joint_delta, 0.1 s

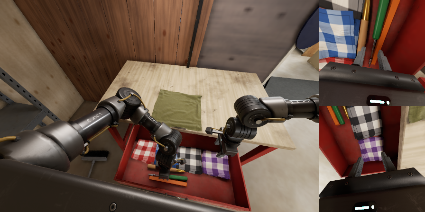R joints 88 34 -113 127 -72 -15 89, 388 -229 869, 0 0 -100, 100 4 0, 52. L joints 67 -4 -121 104 -65 -22 110, 266 15 724, -12 0 -99, -99 -5 12, 36. Torso joints 767. Base. Camera 125 14 1458, 63 12 -77, 18 -98 0

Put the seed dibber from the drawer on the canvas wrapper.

L505496494500494470513500 B500500500
